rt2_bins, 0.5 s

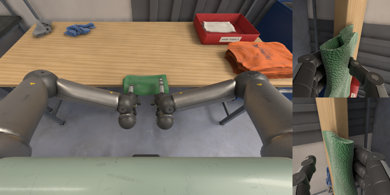R 536 -79 807, 95 0 -32, -32 0 -95, 48, tips 0 -59 151, 23 9 146, 0 6 146, -23 10 147. L 538 81 807, 95 0 -32, 32 0 95, 7, tips 0 16 149, 23 -9 147, 0 -8 146, -23 -9 147. Base. Head 0 57. Camera 124 0 1364, 54 0 -84, 0 -100 0

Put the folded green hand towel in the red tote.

0 128 128 128 128 128 128 216 128 146 129 128 128 128 128 128 128 128 128 128 128 128 128 128 128 128 255 128 125 126 128 128 128 128 128 128 128 128 128 128 128 128 128 128
